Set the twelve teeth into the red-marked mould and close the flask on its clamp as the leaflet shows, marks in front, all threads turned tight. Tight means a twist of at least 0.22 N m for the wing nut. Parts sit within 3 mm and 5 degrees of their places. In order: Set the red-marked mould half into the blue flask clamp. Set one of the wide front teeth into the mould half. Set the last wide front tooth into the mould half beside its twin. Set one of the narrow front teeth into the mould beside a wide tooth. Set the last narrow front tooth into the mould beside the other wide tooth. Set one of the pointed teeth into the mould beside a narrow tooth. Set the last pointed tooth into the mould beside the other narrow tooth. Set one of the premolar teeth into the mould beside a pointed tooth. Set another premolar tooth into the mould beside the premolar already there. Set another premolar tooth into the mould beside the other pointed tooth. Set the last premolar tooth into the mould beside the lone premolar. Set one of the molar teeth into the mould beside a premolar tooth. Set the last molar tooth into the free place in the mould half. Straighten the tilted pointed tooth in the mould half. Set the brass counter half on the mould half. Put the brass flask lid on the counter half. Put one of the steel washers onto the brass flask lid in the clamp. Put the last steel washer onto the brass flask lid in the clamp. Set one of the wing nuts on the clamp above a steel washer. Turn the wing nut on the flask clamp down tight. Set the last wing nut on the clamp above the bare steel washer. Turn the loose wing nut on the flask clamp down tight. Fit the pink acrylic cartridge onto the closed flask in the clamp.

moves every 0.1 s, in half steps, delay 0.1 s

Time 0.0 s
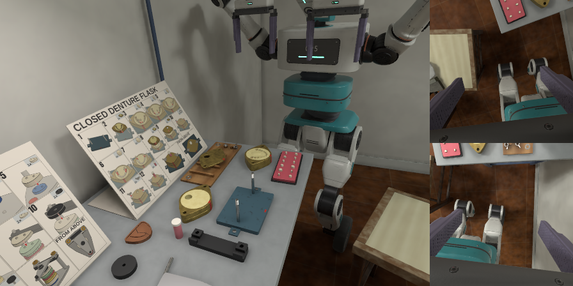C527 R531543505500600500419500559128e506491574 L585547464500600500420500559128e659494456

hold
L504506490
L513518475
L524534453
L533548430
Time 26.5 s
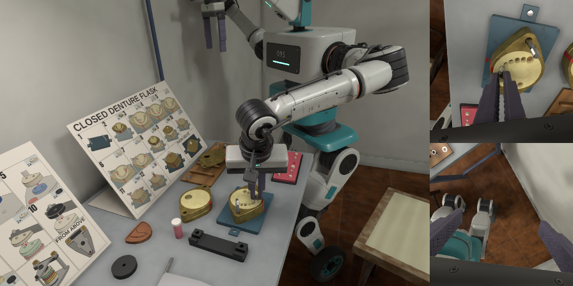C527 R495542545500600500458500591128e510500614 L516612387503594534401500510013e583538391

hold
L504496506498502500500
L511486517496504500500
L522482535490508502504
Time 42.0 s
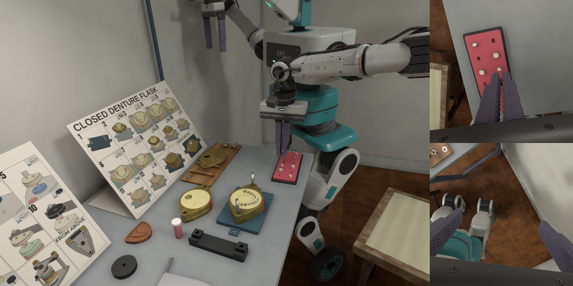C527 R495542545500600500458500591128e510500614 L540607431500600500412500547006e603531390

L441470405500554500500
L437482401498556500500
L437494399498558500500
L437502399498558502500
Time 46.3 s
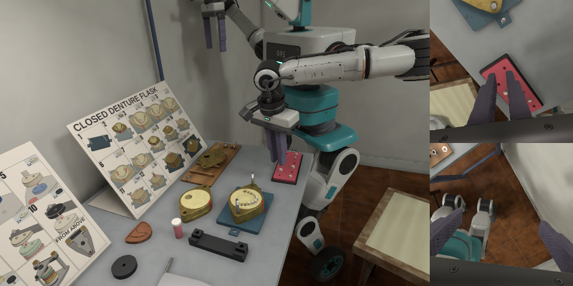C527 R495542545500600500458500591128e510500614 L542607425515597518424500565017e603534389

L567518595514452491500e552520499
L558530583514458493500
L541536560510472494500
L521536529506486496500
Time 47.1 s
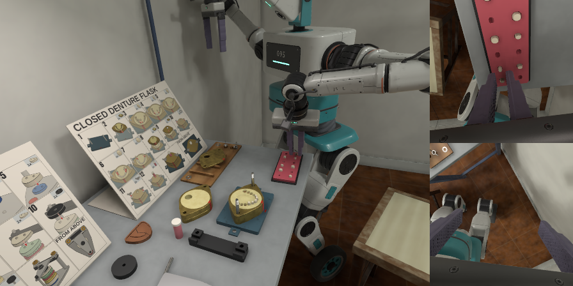C527 R495542545500600500458500591128e510500614 L556616444513594531407500538017e613541388

L500510500
L500520498500500500483
L500516498
hold
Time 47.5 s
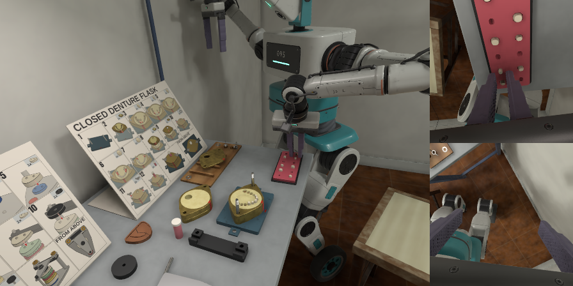C527 R495542545500600500458500591128e510500614 L556619443513594531407500538014e613541388

hold
hold
hold
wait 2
L498482500
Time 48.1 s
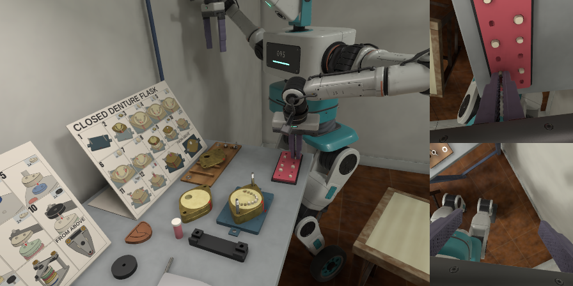C527 R495542545500600500458500591128e510500614 L556619443513594531407500538006e613541388

L496462498500498500500
L491440488500494500500
L479424473502486500500
L458426450502472500500
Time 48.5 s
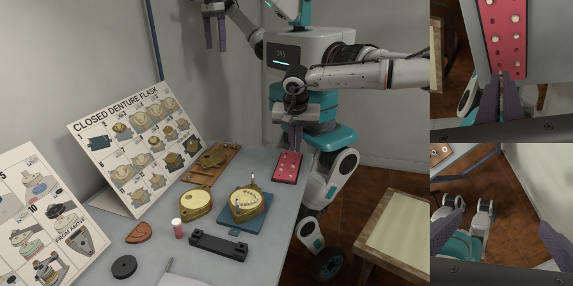C527 R495542545500600500458500591128e510500614 L553607440511594532405500532006e615540389

L439438427500460500500
L426458412500452498500
L421478404498448500500
L419492402498446500500e478486499
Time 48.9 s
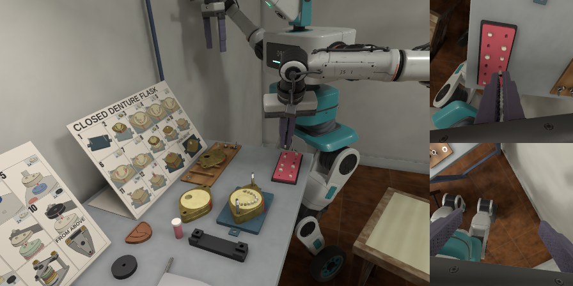C527 R495542545500600500458500591128e510500614 L538597422500594535400500498006e613538389

L419502400498446500500e470480501
L419514400498446502500
L423524402498448502500
L434540415498456500500
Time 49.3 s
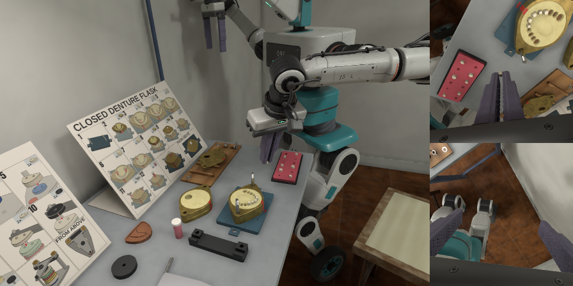C527 R495542545500600500458500591128e510500614 L521598401486594532409501459006e604535389

L447552433498466500500
L470552460496480502500
L489542483496490502500
L498524496
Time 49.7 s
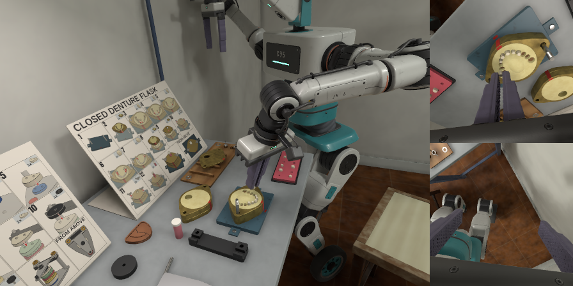C527 R495542545500600500458500591128e510500614 L513608391481594528417500444006e599537388

L500510500
hold
hold
L500506502
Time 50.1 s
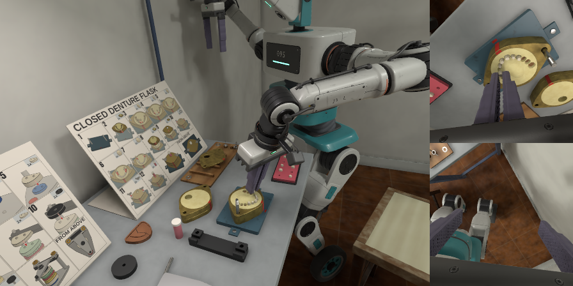C527 R495542545500600500458500591128e510500614 L513610391481594528418500443006e599538388

L500510502
L500512502
L500510500
L500506500
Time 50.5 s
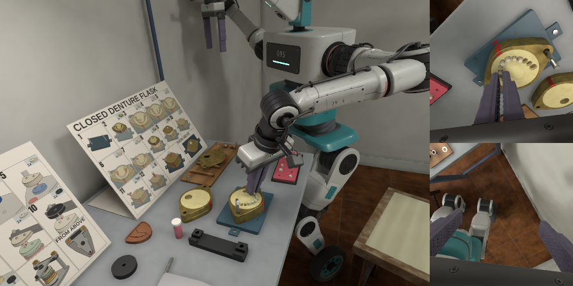C527 R495542545500600500458500591128e510500614 L513612391481594528417500444006e599538388

hold
hold
L500500500502500500510
L500500500502500500507
L500500500500500500500
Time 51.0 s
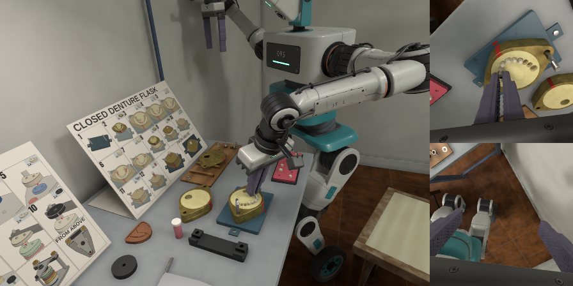C527 R495542545500600500458500591128e510500614 L513612391481594529417500443006e599539388

hold
hold
hold
hold
hold
